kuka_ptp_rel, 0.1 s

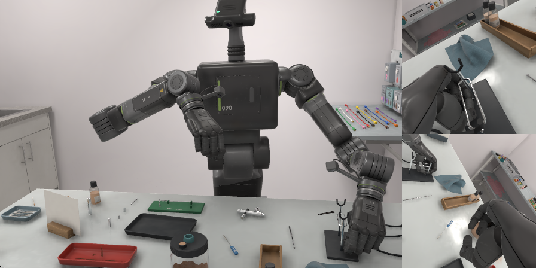R joints 70 39 -57 115 59 -82 36, 469 -91 203, 5 3 -100, 86 50 6, 4, tips 17 33 107, 18 61 108, 6 44 74, -10 40 66, -21 39 59. L joints 36 28 -21 78 50 -64 3, 588 224 6, -1 -29 -96, -97 22 -6, 0, tips 17 -39 107, 20 -51 108, 6 -44 71, -10 -40 63, -21 -40 57. Torso joints 370. Base. Camera 1378 -68 502, -97 -5 -24, -4 100 -4

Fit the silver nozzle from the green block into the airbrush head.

R: GRIP(4.0)
L: PTP_REL {A1 0.13, A2 0.17, A3 0.13, A4 -0.25, A5 0.30, A6 -0.04, A7 -0.33}
L: GRIP(0.3)
